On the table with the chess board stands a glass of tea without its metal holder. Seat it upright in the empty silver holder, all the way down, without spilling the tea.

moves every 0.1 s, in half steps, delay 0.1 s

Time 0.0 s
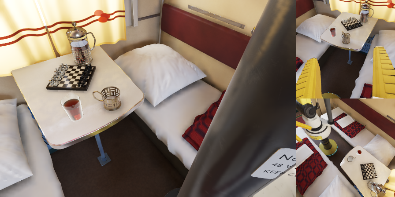C544 R557547337423554535534488593111e546450254

hold
R491504501500498500500
R480510503498494499500
R459520509494486498500
R438530514491478495500
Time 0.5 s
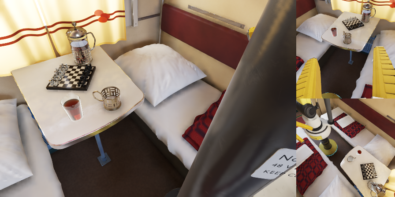C544 R552549337422555530529489595111e550449254

R420540516491474495500
R407546518492472493500
R404546519492472493500
R400548520492472493500
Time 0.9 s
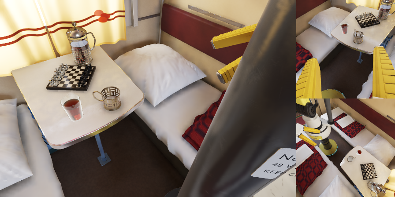C544 R534558341421560510509495599111e562447266

R402546520494476492500
R402546520494480492500
R402546518496484492500
R403548521498486493500
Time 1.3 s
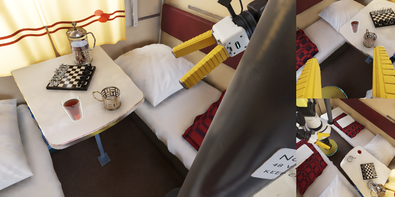C544 R513568345424565496494499600111e563448285

R401550522498488493500
R399548522498490495500
R401546522499494496500
R403546523499496496500
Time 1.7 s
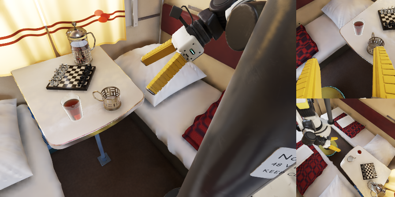C544 R492578350428569489486501599111e554453303

R403548523499498496500
R400548524501500496500
R400548524
R401548522503504499500
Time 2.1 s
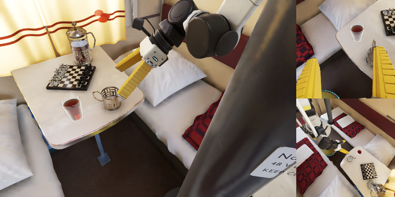C544 R471588354430571488485501599111e541460315

R400548524501506498500
R400546524501506498500
R405544524502506501500
R414542521502508501500
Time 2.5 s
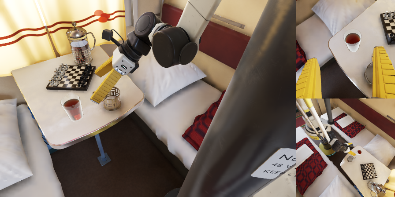C544 R451598359431572491488501599111e527470321

R433532517502506501500
R451522512502504501500
R471512509501504503500
hold
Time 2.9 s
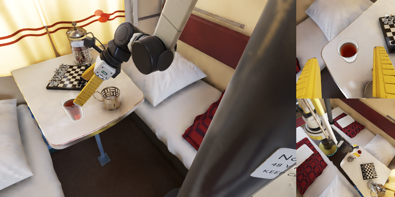C544 R440603362430571494492500600111e520476323

hold
hold
R500502500
R498504499
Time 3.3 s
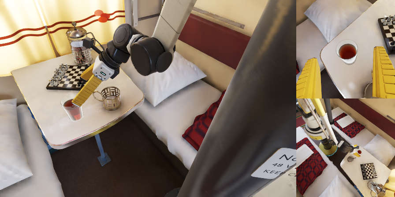C544 R440603362430571494492500600111e520476323

R489514500
R481528500
R470544502
R461554501
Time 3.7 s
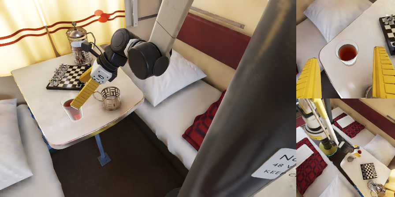C544 R436608362430571494492500600111e516481326

R458554500
R460546499
R469534498
R480522497
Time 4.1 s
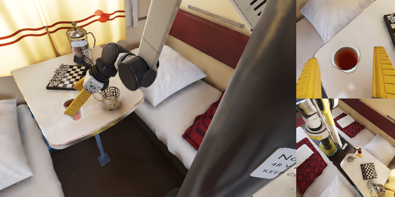C544 R428618362430571494492500600111e509490328

R490510499
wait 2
R500500500500500500460
R500500500500500500460
R500500500500500500460
hold
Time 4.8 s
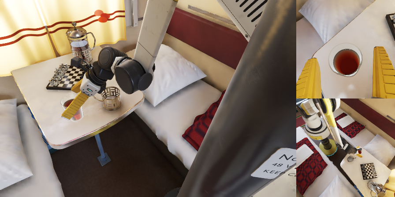C544 R426620361430571494492500600111e508491328

hold
R500500500500500500460
R500500500500500500460
R500500500500500500460
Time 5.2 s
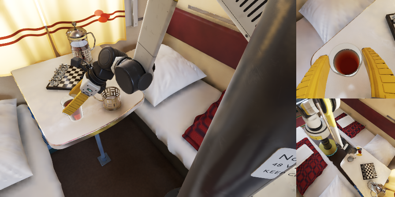C544 R426620361430571494492500600071e508491328

R500500500500500500460
R500500500500500500460
R500500500500500500490
R500500500500500500490
